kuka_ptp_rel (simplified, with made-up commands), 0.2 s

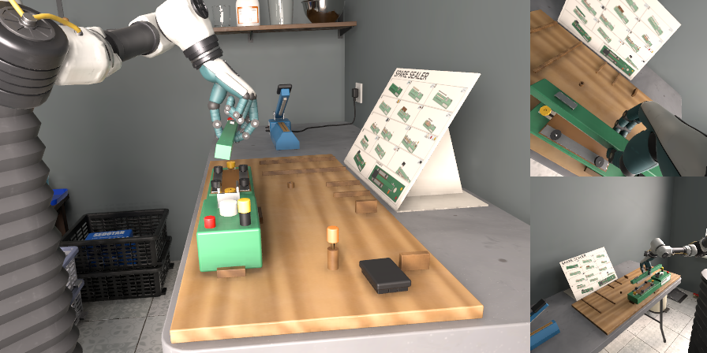R joints -10 49 122 25 -91 68, 359 -421 175, -14 15 -98, 68 -70 -20, 18, tips 16 31 124, 23 64 125, 6 64 125, -11 43 56, -22 42 51. Torso joints 397. Base. Camera -217 -1007 315, 73 63 -27, 65 -76 -5

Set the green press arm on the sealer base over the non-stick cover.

PTP_REL {A1 -0.05, A2 -0.10, A3 -0.08, A4 -0.10, A5 0.09, A6 -0.06}
GRIP(3.3)
